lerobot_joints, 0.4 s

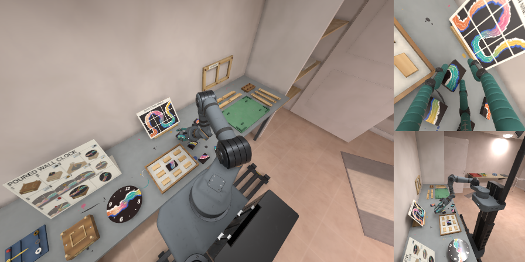R joints 74 -51 80 113 -10 -71 102, 573 -211 90, 74 15 -65, 64 12 76, 60. Torso joints 974. Base. Head -41 52. Camera -3 119 952, 47 -41 -78, -65 -76 0
{"j1.pos": 73.7, "j2.pos": -50.7, "j3.pos": 80.2, "j4.pos": 113.1, "j5.pos": -9.9, "j6.pos": -71.4, "j7.pos": 101.6, "grip.pos": 47, "t1.pos": 974.3, "forward.pos": 0.0, "left.pos": 0.0, "turn_left.pos": 0.0, "pan.pos": -40.9, "tilt.pos": 51.6}

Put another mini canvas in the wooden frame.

{"j1.pos": 72.7, "j2.pos": -67.4, "j3.pos": 82.0, "j4.pos": 127.0, "j5.pos": 29.4, "j6.pos": -94.2, "j7.pos": 119.1, "grip.pos": 45, "t1.pos": 974.3, "forward.pos": 0.0, "left.pos": -0.1, "turn_left.pos": 0.0, "pan.pos": -40.7, "tilt.pos": 51.6}
